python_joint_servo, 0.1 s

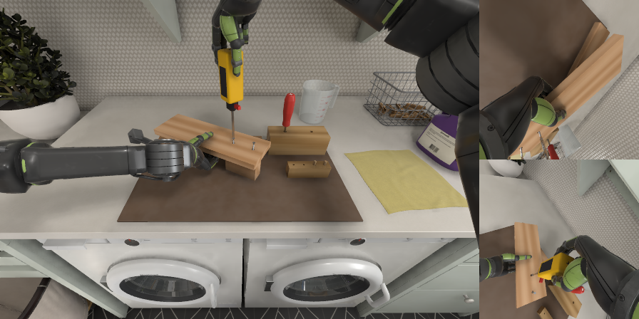R joints 122 8 -87 58 96 -81 28, 563 24 304, -3 -3 -100, 91 42 -3, 35, tips 9 21 124, 24 69 125, 7 72 125, -10 43 56, -22 42 51. L joints 96 41 -103 115 -145 58 64, 590 92 93, 91 -42 2, -11 -18 98, 12, tips 13 -32 124, 16 -60 125, 3 -59 124, -13 -56 121, -27 -56 109. Torso joints 459. Base. Head 0 41. Camera 107 1 438, 75 0 -66, 0 -100 0
right.servo_j([2.123, 0.131, -1.520, 1.004, 1.679, -1.421, 0.495])
right.gripper.move(0.035)
right.move_thumb(0.009, 0.021, 0.124)
right.move_index(0.024, 0.069, 0.125)
right.move_middle(0.007, 0.072, 0.125)
right.move_ring(-0.010, 0.043, 0.056)
right.move_little(-0.022, 0.042, 0.051)
left.servo_j([1.673, 0.710, -1.796, 2.001, -2.527, 1.006, 1.121])
left.gripper.move(0.012)
left.move_thumb(0.013, -0.032, 0.124)
left.move_index(0.016, -0.060, 0.125)
left.move_middle(0.003, -0.059, 0.124)
left.move_ring(-0.013, -0.056, 0.121)
left.move_little(-0.027, -0.056, 0.109)
torso.move(0.459)
base.move(0.000, 0.000, 0.000)
head.move(-0.001, 0.719)

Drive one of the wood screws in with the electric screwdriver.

right.servo_j([2.123, 0.130, -1.523, 1.008, 1.676, -1.429, 0.504])
right.gripper.move(0.020)
right.move_thumb(0.019, 0.059, 0.110)
right.move_index(0.022, 0.052, 0.120)
right.move_middle(0.006, 0.053, 0.118)
right.move_ring(-0.011, 0.043, 0.056)
left.servo_j([1.675, 0.710, -1.795, 2.003, -2.527, 1.009, 1.120])
left.gripper.move(0.000)
left.move_thumb(0.013, -0.056, 0.115)
left.move_index(0.020, -0.039, 0.116)
left.move_middle(0.004, -0.054, 0.122)
left.move_ring(-0.012, -0.053, 0.120)
left.move_little(-0.027, -0.057, 0.109)
head.move(-0.004, 0.719)
